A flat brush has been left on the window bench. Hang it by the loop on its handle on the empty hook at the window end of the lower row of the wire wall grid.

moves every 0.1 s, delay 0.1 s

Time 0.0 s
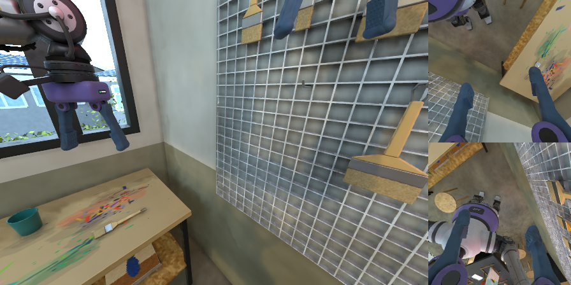C521 R536487304500600500600500498100e577470246 L438532320500600500400500502100e384493263

hold
R500502500 L500502500
R500506500e500506500 L500506500e500506500
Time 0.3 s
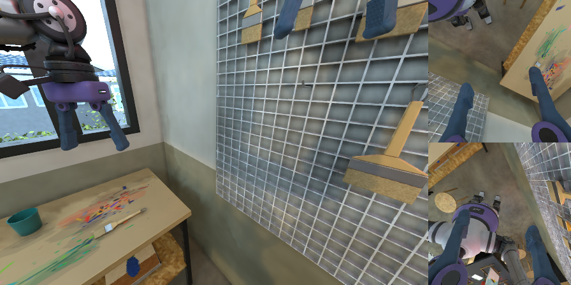C521 R536487304500600500600500498100e577470246 L438532320500600500400500502100e384493263

R500510500e499512500 L500511500e500511500
R500515500e499517500 L500515500e501516500
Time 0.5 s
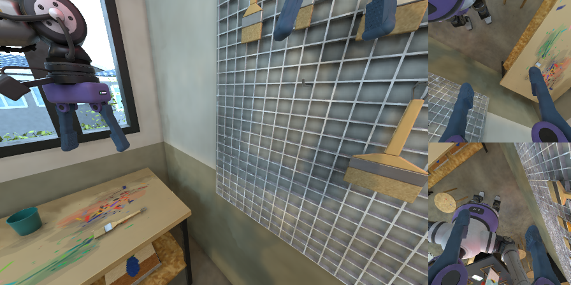C521 R536487304500600500600500498100e577470246 L438532320500600500400500502100e384493263

R500520500e501519500 L500520500e500520500
R500525500e503521499 L500524500e499522501
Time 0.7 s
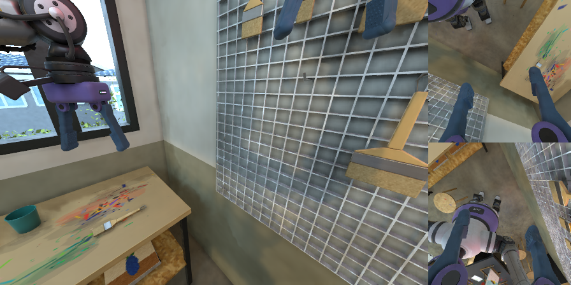C521 R536487304500600500600500498100e577470246 L438533320500600500400500502100e384494263

R500525500e503520499 L500525500e498522501
R500522500e501520500 L500522500e499521500
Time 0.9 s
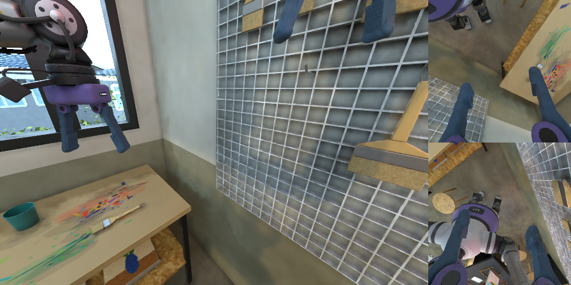C521 R536488304500600500600500498100e578470246 L438534320500600500400500502100e384494263

R500519500e500520500 L500520500e500520500
R500519500e500520500 L500519500e500520500
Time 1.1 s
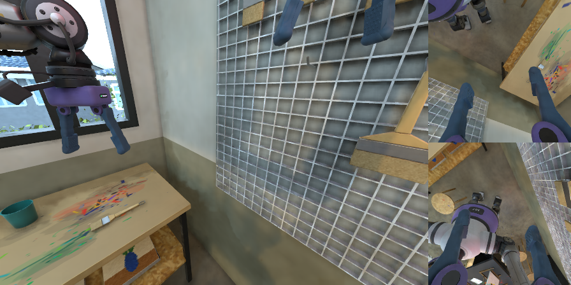C521 R537488304500600500600500498100e578470246 L438534320500600500400500502100e384494263

R500521500e500520500 L500520500e500520500
R500520500e499520500 L500519500e500520499
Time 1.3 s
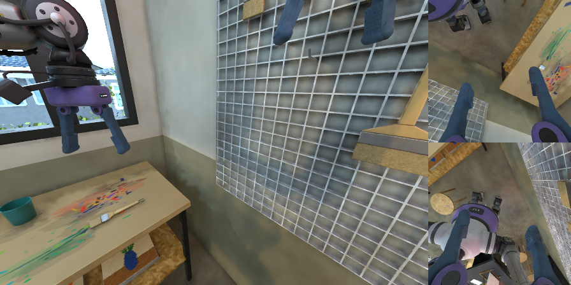C521 R536488304500600500600500498100e578470246 L438534320500600500400500502100e384494263

R500519500e499520500 L500520500e500520500
R500520500e500520500 L500521500e500520500
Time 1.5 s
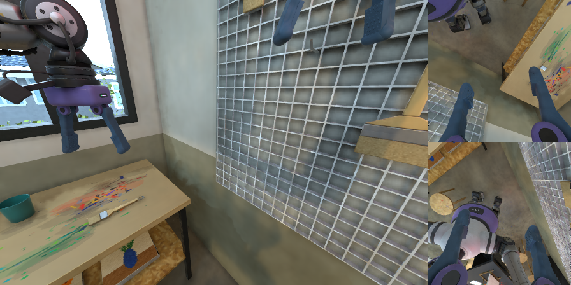C521 R536488304500600500600500498100e578470245 L438534320500600500400500502100e384494263

R500519500e500520501 L500520500e500520500
R500519500e500520500 L500519500e500520500
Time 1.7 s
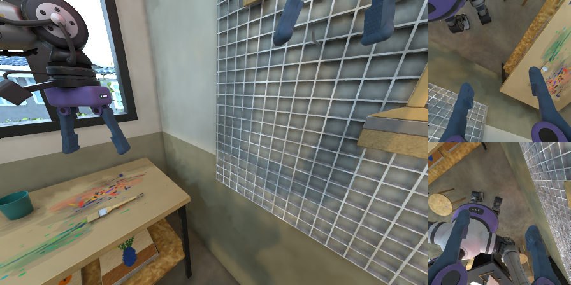C521 R537488304500600500600500498100e578470246 L438534320500600500400500502100e384494263

R500520500e500520500 L500519500e500520500
R500521500e500520500 L500520500e500520500
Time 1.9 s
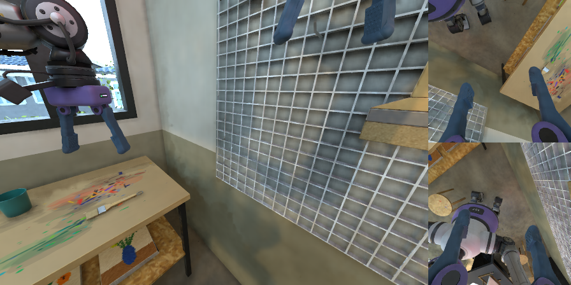C521 R536488304500600500600500498100e578470246 L438534320500600500400500502100e384494263

R500520500e500520500 L500519500e500520500
R500520500e500520500 L500520500e500520500
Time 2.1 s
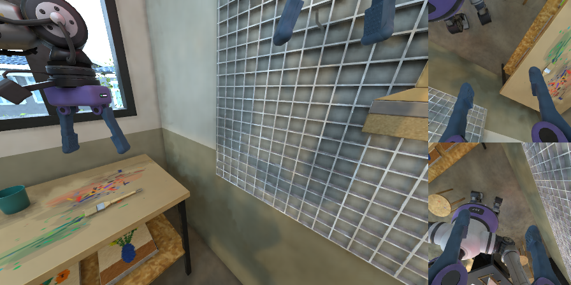C521 R537488304500600500600500498100e578470246 L438534320500600500400500502100e384494263

R500520500e500520500 L500521500e500520500
R500519500e499520500 L500520500e500519500
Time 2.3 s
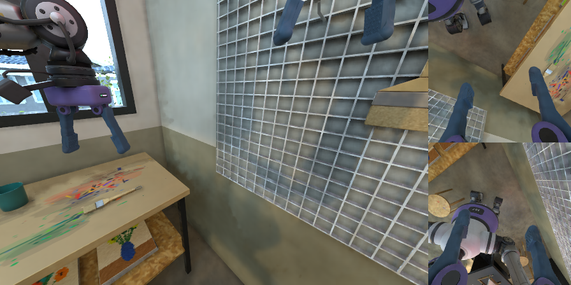C521 R536488304500600500600500498100e578470246 L438534320500600500400500502100e384494263

R500517500e498520501 L500517500e501519499
R500514500e496520502 L500513500e502518499
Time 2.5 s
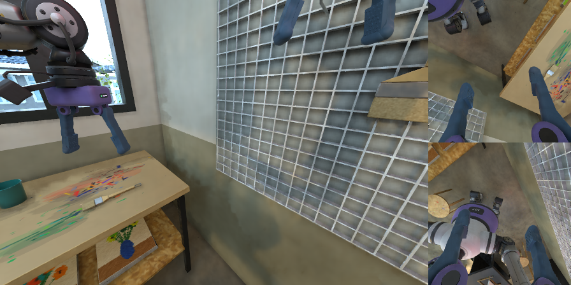C521 R537488304500600500600500498100e577470246 L438533320500600500400500502100e384494263

R500509500e497514501 L500509500e501512499
hold
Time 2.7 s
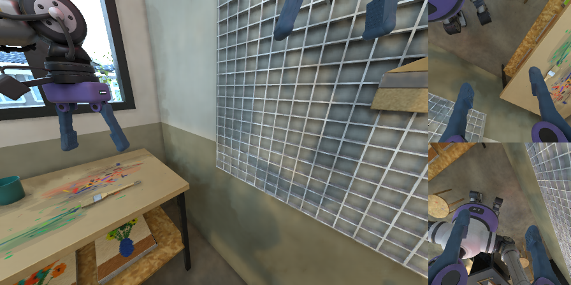C521 R536486304500600500600500498100e576470246 L438532320500600500400500502100e384493263

R500501500
hold
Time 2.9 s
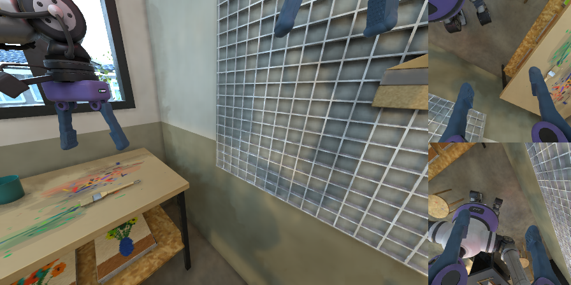C521 R536486304500600500600500498100e576470246 L438532320500600500400500502100e384493263

hold
hold
L498502502500498499460
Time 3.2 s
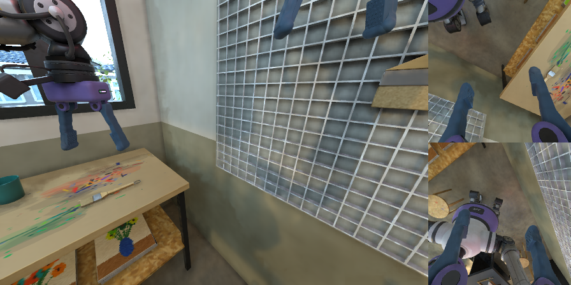C521 R536487304500600500600500498100e576470246 L438532320500600500400500502100e384493263

L496505504500496498460e494508504
L493508508499492497460e491514508
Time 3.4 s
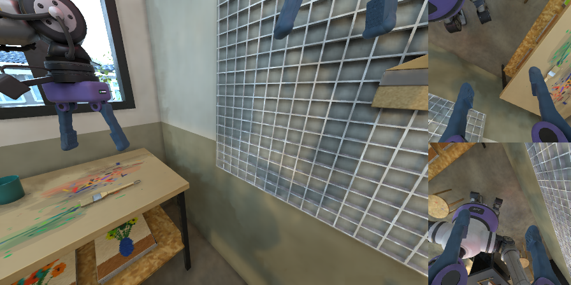C521 R536487304500600500600500498100e576470246 L437533321501600500400501500097e383495264

L490511512499488496460
L488514514499486495500
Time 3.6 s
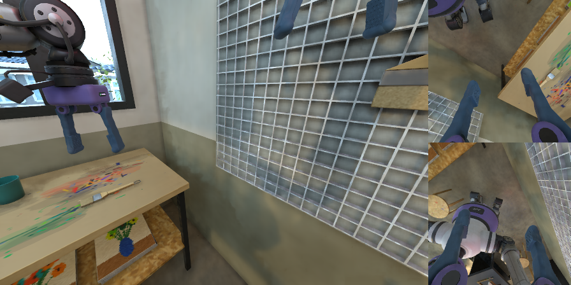C521 R536486304500600500600500498100e577470246 L435535323504600499400504493060e381498265

L486516515499484494500
L486517517499483494500e488518505
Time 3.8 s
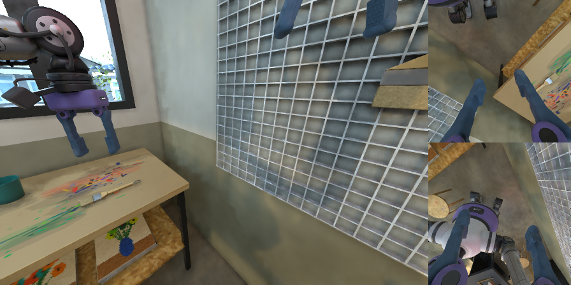C521 R536486304500600500600500498100e576470246 L432538326508600499402507481048e379501266

L485517518499483494500e488519506
L485516518499483494500
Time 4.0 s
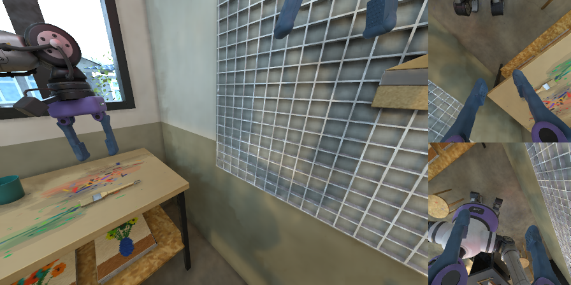C521 R536486304500600500600500498100e577470246 L429542330513599499406512468048e376505267

L486516516499483494500
L486516516499483494500
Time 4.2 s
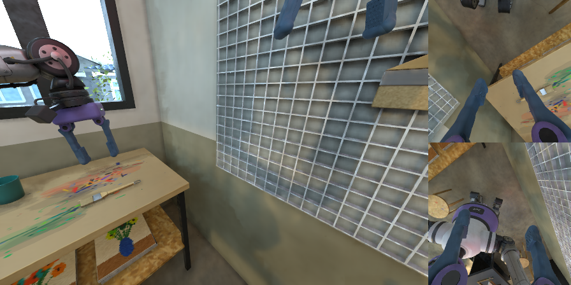C521 R536487304500600500600500498100e577470246 L426545334517598500412516456048e374508267

L486516517499483493500
L486516518499483494500e491518502
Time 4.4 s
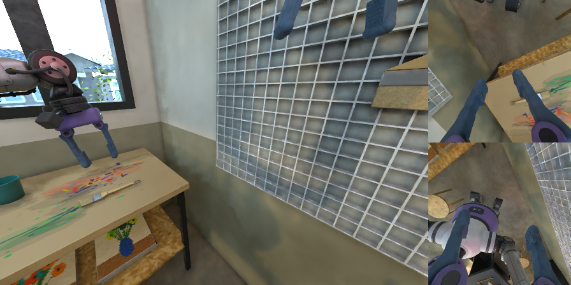C521 R536487304500600500600500498100e577470246 L423549338522597502419520444048e373511267

L485516518499483494500
L485516517499483494500
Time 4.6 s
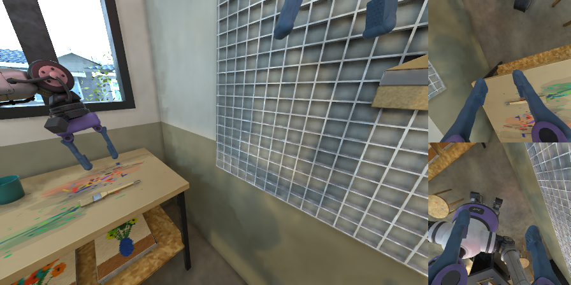C521 R536486304500600500600500498100e577470246 L420552342526596504428523434048e371514268

L485516517500483494500
L486516517500483494500e493515501
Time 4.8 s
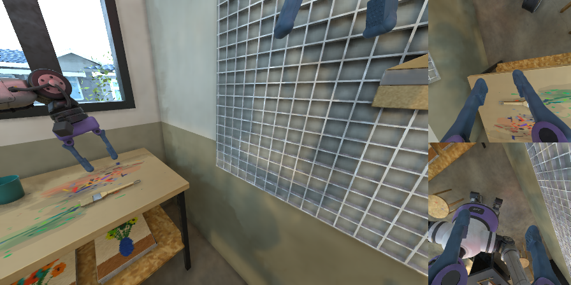C521 R536486304500600500600500498100e576470246 L416556346530595507439525425048e370517268

L486516518499483494500e494516502
L486517518499483494500
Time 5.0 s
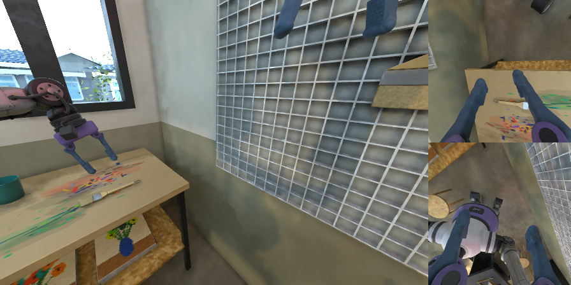C521 R536486304500600500600500498100e576470246 L413560350534594511451527417048e368521269

L485516517499483494500
L485515517499483493500
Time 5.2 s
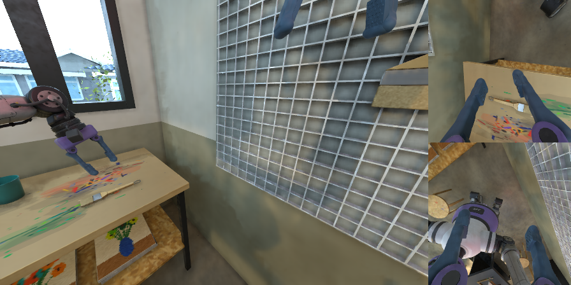C521 R536486304500600500600500498100e576470246 L410563354536592515463528411048e368523269

L485516518499483493500
L485517518499482494500
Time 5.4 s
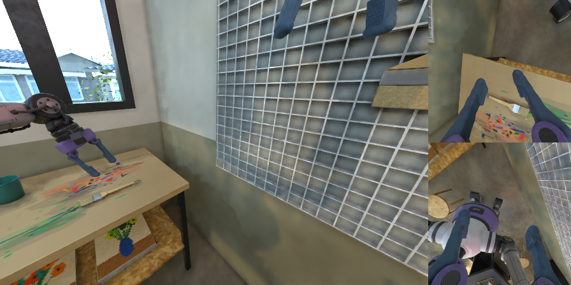C521 R536486304500600500600500498100e576470246 L406567358539590518477529407048e367525270

L485516517499482494500
L485516517499483494500
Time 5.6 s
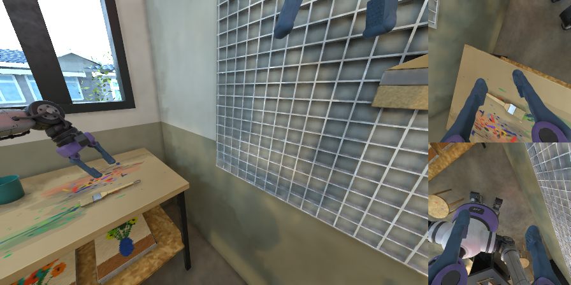C521 R536486304500600500600500498100e576470246 L403571362541588523492529405048e367527270

L485516518500483494500
L485516518500483494500
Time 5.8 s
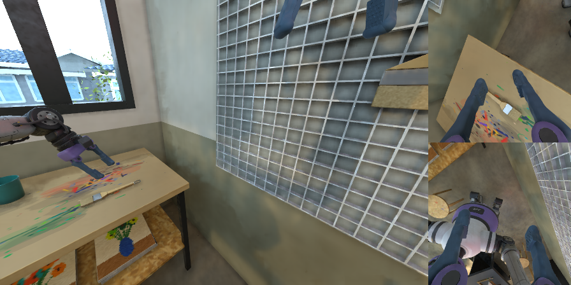C521 R536486304500600500600500498100e576470246 L400574366541587528506528404048e366529271

L485516517499483494500
L485516517499483494500
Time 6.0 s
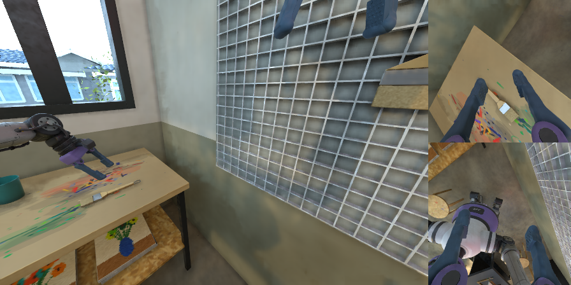C521 R536486304500600500600500498100e576470246 L396578369542585533520527406048e367531272

L485516518499483494500
L484516518499483494500
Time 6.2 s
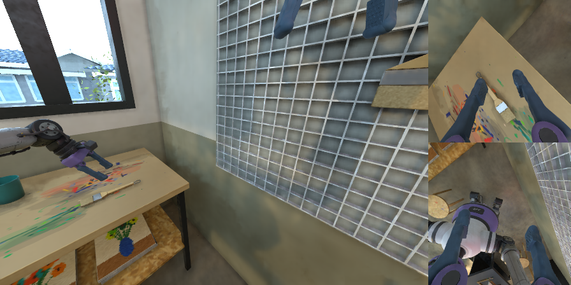C521 R536486304500600500600500498100e576470246 L393581373541583537533524409048e367532273

L484516518499483494500
L485516518499483494500
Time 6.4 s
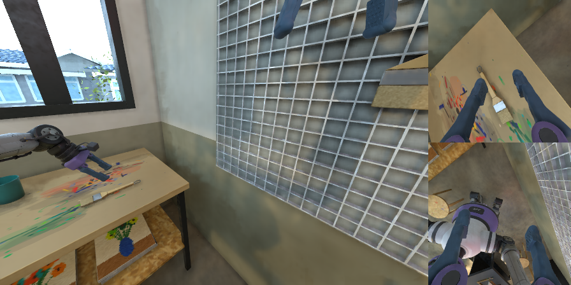C521 R536486304500600500600500498100e576470246 L389585377540582541546521414048e368534275

L485515517499483494500
L484516517499482494500
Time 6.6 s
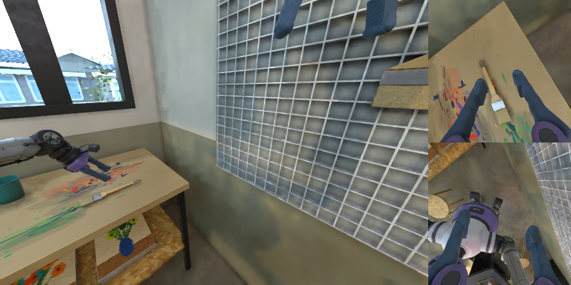C521 R536486304500600500600500498100e576470246 L386589381538580546558518420048e369536277

L484516517499482494500
L485517517499483495500
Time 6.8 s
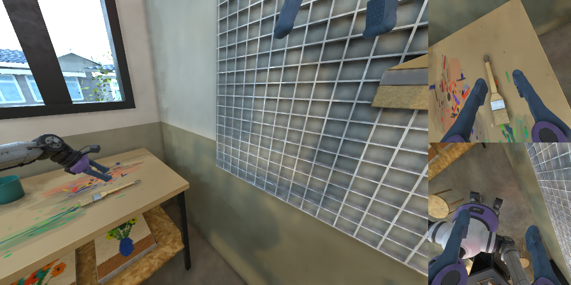C521 R536486304500600500600500498100e576470246 L382592385535579550569514429048e370538279

L485519517500484495500
L486524515500486495500
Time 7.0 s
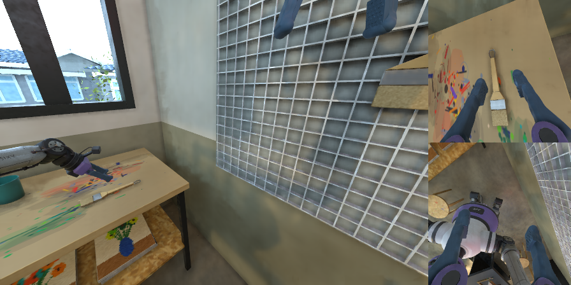C521 R536486304500600500600500498100e576470246 L379596389532578554578510438048e371540282

L488529513499488496500
L491530511499491497500
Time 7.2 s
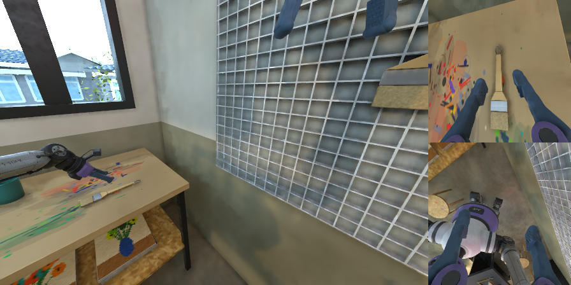C521 R536486304500600500600500498100e576470246 L376602392529577556584507447048e373544285

L493528508500493498500
L495521505501495499500
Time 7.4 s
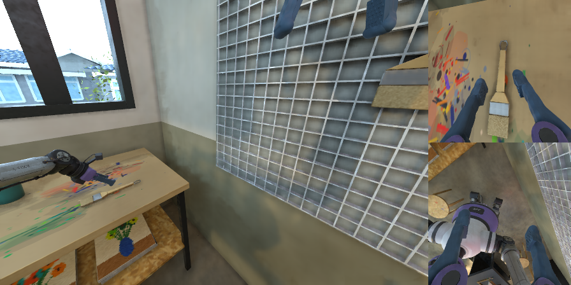C521 R536486304500600500600500498100e576470246 L374609394528577557588504452048e375548287

L497513503500497499500
L499506501
